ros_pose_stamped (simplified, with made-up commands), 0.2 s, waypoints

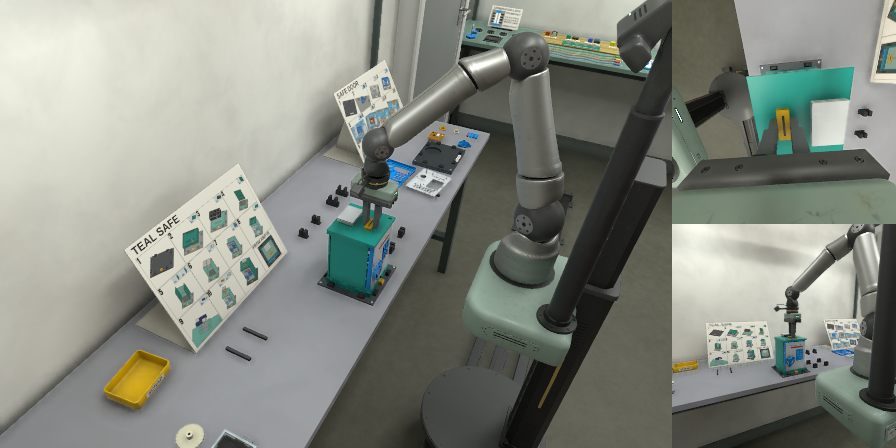R 420 132 205, 0 0 -100, 100 0 0, 17. Camera 50 1105 989, 35 -71 -61, -89 -46 3
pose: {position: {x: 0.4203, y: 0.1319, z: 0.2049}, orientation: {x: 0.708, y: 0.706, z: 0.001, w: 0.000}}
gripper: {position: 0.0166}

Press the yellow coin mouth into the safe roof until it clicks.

pose: {position: {x: 0.4203, y: 0.1319, z: 0.1954}, orientation: {x: 0.708, y: 0.706, z: 0.000, w: 0.001}}
gripper: {position: 0.0001}
